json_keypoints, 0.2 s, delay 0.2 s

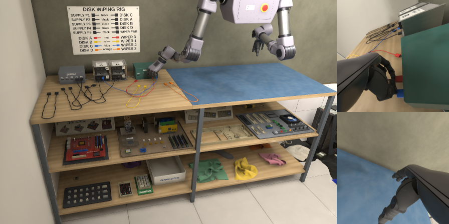R 318 -321 187, 0 0 -100, 94 -34 0, 96, tips 15 -12 123, 26 105 124, 5 106 125, -16 106 122, -40 102 103. L 342 495 28, 21 6 -98, 39 -92 3, 0, tips 15 -39 108, 21 -50 110, 5 -45 65, -12 -42 58, -28 -40 52. Base. Camera -1478 867 736, 85 -24 -47, -25 -97 3
{"right": {"points": [317.8, -320.7, 306.8, 263.5, -301.0, 186.7, 372.6, -340.3, 186.8], "thumb": [15.0, -12.0, 123.1], "index": [25.9, 105.4, 124.4], "middle": [5.0, 106.3, 125.3], "ring": [-16.1, 106.2, 121.7], "little": [-39.7, 102.0, 103.2]}, "left": {"points": [316.4, 487.9, 144.9, 345.7, 485.9, 28.1, 337.9, 504.3, 27.5], "thumb": [15.1, -39.1, 108.2], "index": [21.1, -50.1, 110.1], "middle": [5.0, -44.6, 65.1], "ring": [-11.7, -42.0, 58.0], "little": [-27.7, -39.8, 52.2]}, "base": [0.0, 0.0, 0.000]}

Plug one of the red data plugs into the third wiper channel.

{"right": {"points": [320.0, -320.9, 307.5, 266.0, -301.2, 187.3, 375.1, -340.5, 187.7]}, "left": {"points": [326.2, 487.0, 147.7, 356.6, 485.0, 31.2, 348.8, 503.4, 30.5], "thumb": [16.8, -47.7, 104.0], "index": [20.2, -40.9, 104.2], "middle": [5.0, -44.6, 63.1], "ring": [-11.6, -43.0, 56.0], "little": [-27.7, -39.8, 51.2]}, "base": [0.2, 0.0, 0.000]}
